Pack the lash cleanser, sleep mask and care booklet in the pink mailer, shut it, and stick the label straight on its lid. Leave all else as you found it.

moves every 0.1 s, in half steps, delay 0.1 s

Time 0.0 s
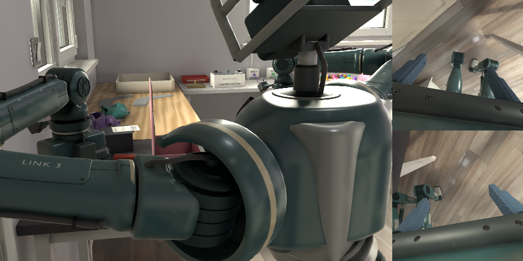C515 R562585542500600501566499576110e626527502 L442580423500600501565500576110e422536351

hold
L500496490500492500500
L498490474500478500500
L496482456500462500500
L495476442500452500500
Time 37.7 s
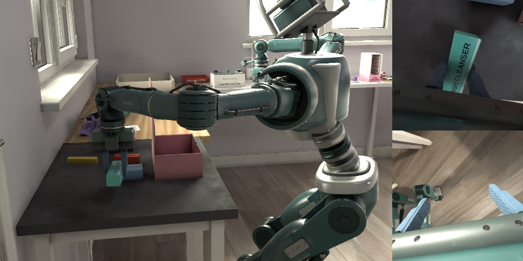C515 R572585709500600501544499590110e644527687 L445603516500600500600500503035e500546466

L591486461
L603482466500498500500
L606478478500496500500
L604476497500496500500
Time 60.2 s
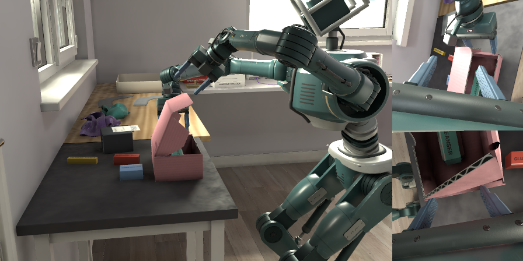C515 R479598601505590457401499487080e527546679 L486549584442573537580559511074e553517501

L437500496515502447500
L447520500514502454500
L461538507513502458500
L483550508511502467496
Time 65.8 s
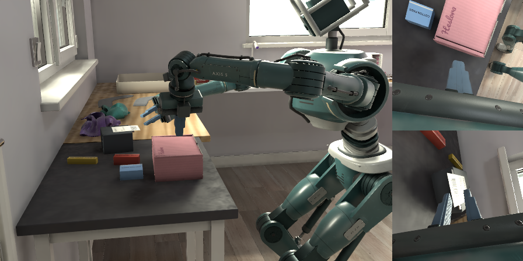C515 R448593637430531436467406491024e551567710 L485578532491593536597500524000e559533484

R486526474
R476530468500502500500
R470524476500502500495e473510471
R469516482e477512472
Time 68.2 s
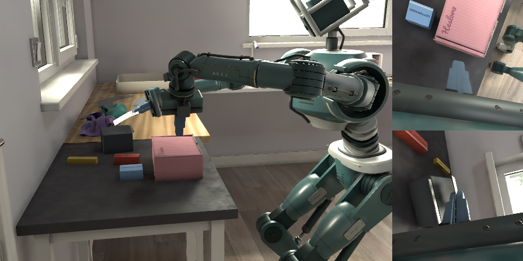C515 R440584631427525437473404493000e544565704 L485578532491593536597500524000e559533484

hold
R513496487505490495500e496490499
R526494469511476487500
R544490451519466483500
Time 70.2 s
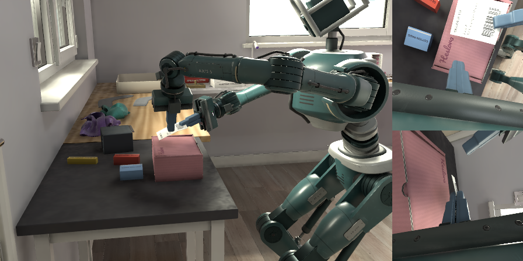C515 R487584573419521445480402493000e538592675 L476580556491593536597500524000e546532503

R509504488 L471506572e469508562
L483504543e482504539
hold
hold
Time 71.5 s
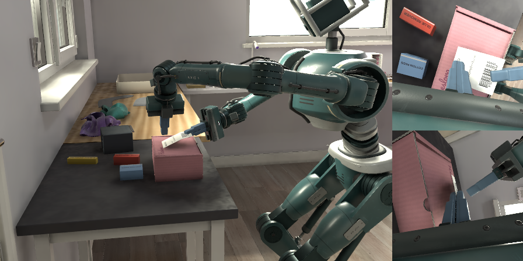C515 R489591571418519446479402497000e541597675 L472590569491593536597500524000e542538510

R500512500 L502540502e500510498
L502532500e500508498
L500522500
R502500500500500500513 L500518500
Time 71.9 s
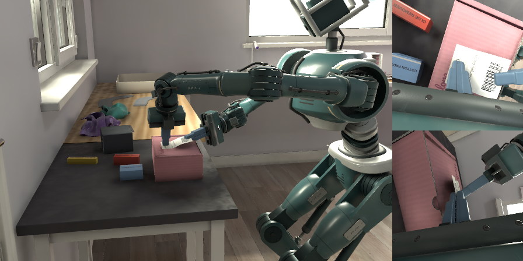C515 R489594571418519446479402497000e542597675 L473597569491593536597500524000e541540510

R502498500 L500518500
R502496502
R510494506
R518494514
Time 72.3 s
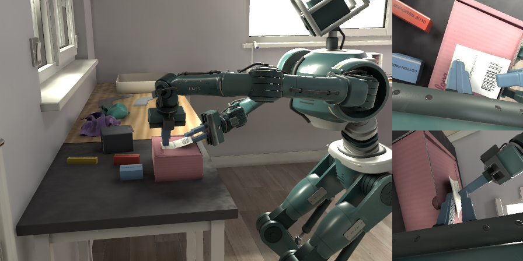C515 R490593572418519446480402497013e542597675 L473597569491593537597500524000e541540510

R527492527499500496500
R532488540500498492500
R533482554501496487500 L502506502
R531476565500494484500 L507494503
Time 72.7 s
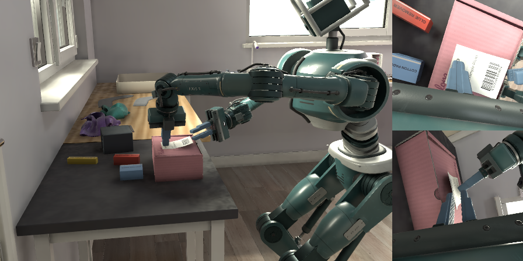C515 R496591578419522445476403497013e544595683 L473597569491593537597500524000e541540510

R531474571501492479500 L534492505
R532472569501490479527 L557494507
R528476557500492484500 L545510506
R520482545501494485500 L513524503e505500493
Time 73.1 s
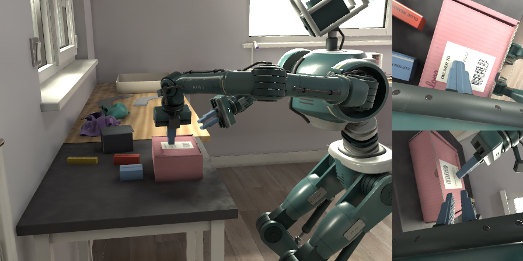C515 R503585592426533441463407495018e548584699 L480596570491593536597500524000e544538504

R510490526 L498522500
L498516498
L500504500
L506492501
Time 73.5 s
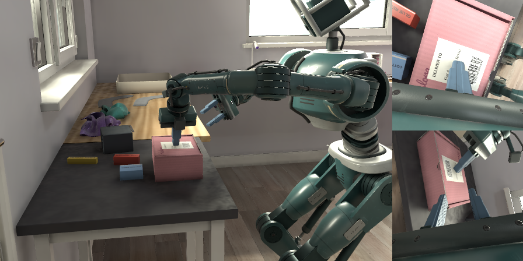C515 R505583597429537440458409494040e550581703 L481597570491593537597500524000e544538504

L532490505
L555492508
R500500500 L542512505
L515526501
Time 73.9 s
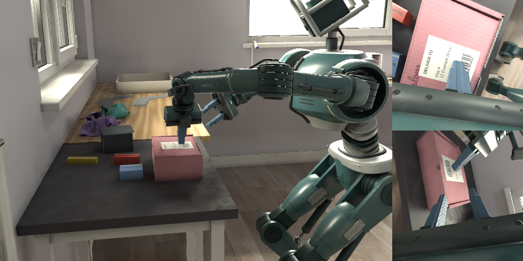C515 R505584597429537440458409494040e550581703 L488596571491593536597500524000e547536499

L498522500
L498514498
L499496496
L500474490500502498530e505484497
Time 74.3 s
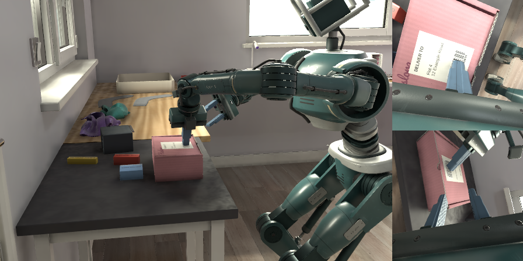C515 R505584597429536440458409494040e550581703 L489597571491593536597500524000e547537499

L500448473e515472486
L501432452
L502432436
L502440428
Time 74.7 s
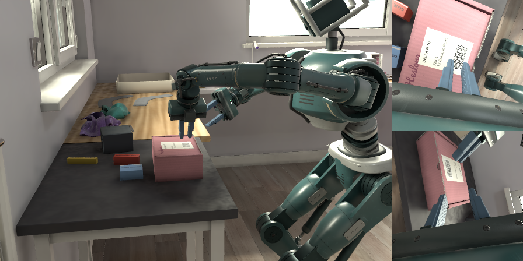C515 R505584597429537440458409494040e550581703 L489587564492593536597500523025e552532494

L503450434
L504462448500500500500
L502478473
hold
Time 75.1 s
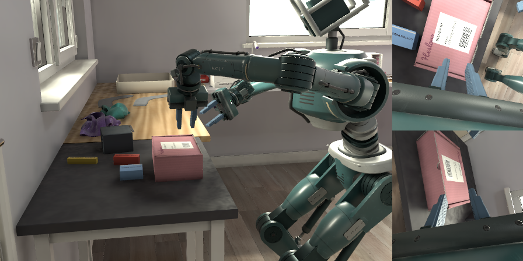C515 R505584597429537440458409494040e550581703 L490577551491593537597500523030e556530489

L500500500e502492502
hold
L500500500
hold
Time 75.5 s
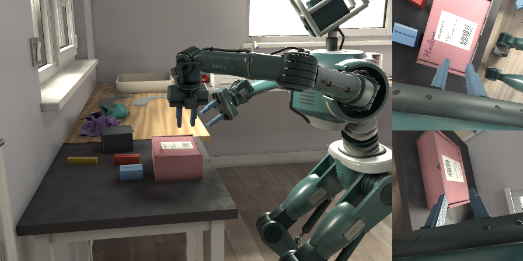C515 R505584597429537440458409494040e550581703 L490576551491593537597500523030e557529489

hold
hold
hold
hold
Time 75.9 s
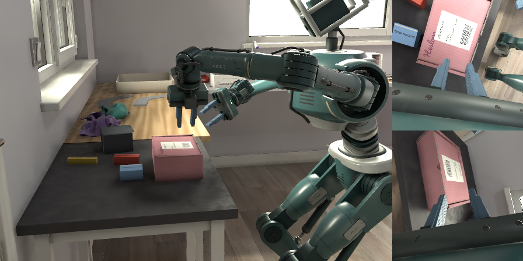C515 R505584597429537440458409494040e550581703 L490576551492593536597500523030e556529489

hold
hold
hold
hold
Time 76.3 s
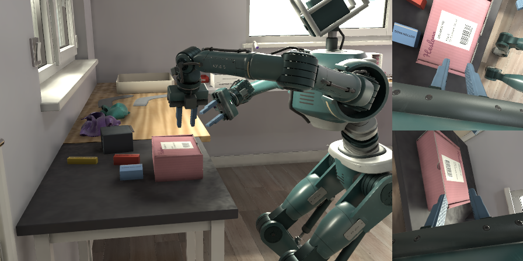C515 R505584597429537440458409494040e550581703 L490577551492593536597500523030e556529489

done
